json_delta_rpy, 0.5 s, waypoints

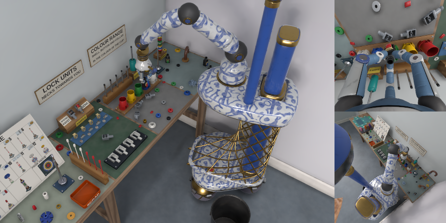R 530 103 146, 0 0 -100, 82 58 0, 12, tips 0 -15 146, 12 6 145, -12 6 145. Base. Camera -87 1408 1376, 24 -65 -72, -94 -34 0

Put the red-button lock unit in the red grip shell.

{"arm": {"position": {"x": 69.6, "y": 110.5, "z": 1.5}, "rotation": {"roll": 0.3, "pitch": -0.1, "yaw": 0.9}, "grip": 0.00, "thumb": {"thumb_x": 0.0, "thumb_y": 7.7, "thumb_z": -3.6}, "index": {"index_x": -6.8, "index_y": -3.9, "index_z": -3.2}, "middle": {"middle_x": 5.2, "middle_y": -6.1, "middle_z": -3.7}}, "base": {"forward": -0.1, "left": -0.1, "turn_left": 0.0}}
